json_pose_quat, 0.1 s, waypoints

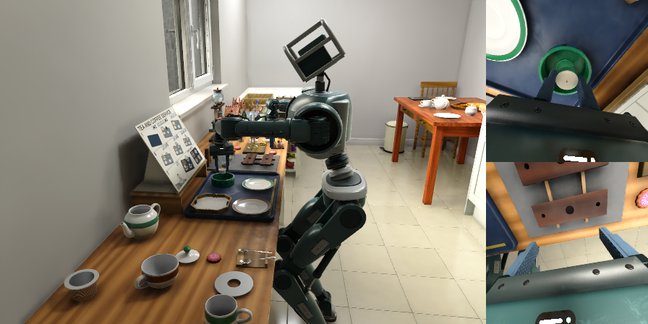R 240 -421 872, 0 0 -100, 0 -100 0, 110. L 456 -99 829, 0 2 -100, 97 25 0, 37. Base. Camera 126 1466 1411, 14 -94 -33, -99 -14 -2
{"right": {"position": [0.240, -0.421, 0.872], "rotation": [0.000, -1.000, 0.000, 0.000], "gripper": 0.110}, "left": {"position": [0.456, -0.099, 0.829], "rotation": [0.007, -0.611, -0.792, -0.006], "gripper": 0.037}, "base": [0.000, 0.000, 0.000]}

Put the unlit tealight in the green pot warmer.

{"left": {"position": [0.457, -0.108, 0.821], "rotation": [0.000, -0.612, -0.791, 0.000], "gripper": 0.036}}
